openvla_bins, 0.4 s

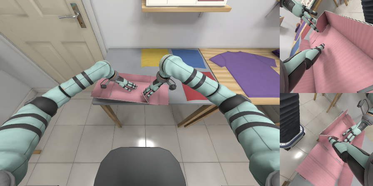R 109 3 543, 42 55 73, -89 10 43, 25, tips 47 87 63, 23 121 80, 4 129 86. L -114 -33 637, -14 45 88, -99 -2 -14, 25, tips 47 -87 62, 23 -120 81, 4 -129 85. Base. Head 0 45. Camera 1281, 0 -54 -84

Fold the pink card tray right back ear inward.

158 132 122 128 128 128 79 128 128 128 128 128 128 128 128 128 128 128 128 128 128 128 30 128 128 128 128 128 128 128 128 128 128 128 128 128 128
